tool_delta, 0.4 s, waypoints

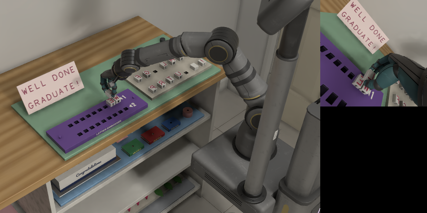R -147 1068 1293, 0 100 0, -68 0 73, 24, tips 13 19 105, 18 55 106, 3 57 105. Base. Camera 1146, 2 66 75, 100 -3 0

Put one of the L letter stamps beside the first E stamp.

R530490507500501500485t501509498i500492498m500498499 B500500500
